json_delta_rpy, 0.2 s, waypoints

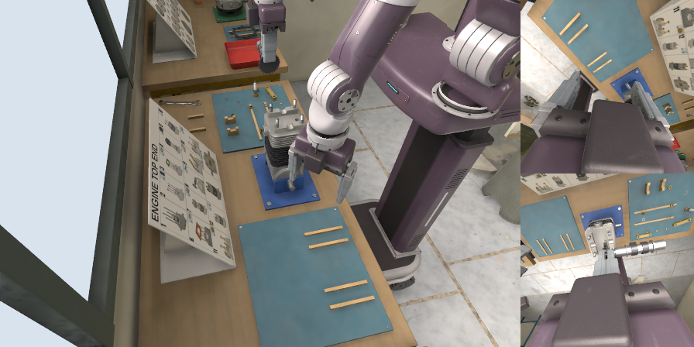R 430 -28 404, 0 0 -100, 0 -100 0, 3. L 398 271 282, 0 0 -100, 70 -72 0, 94. Base. Camera 587 657 787, -12 -65 -75, -98 21 -2

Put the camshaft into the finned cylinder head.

{"right": {"position": {"x": -6.9, "y": 14.4, "z": 2.5}, "rotation": {"roll": 0.0, "pitch": 0.0, "yaw": 0.1}, "grip": 0.00}, "left": {"position": {"x": 0.1, "y": -0.1, "z": 0.0}, "rotation": {"roll": 0.1, "pitch": 0.0, "yaw": 0.0}}}
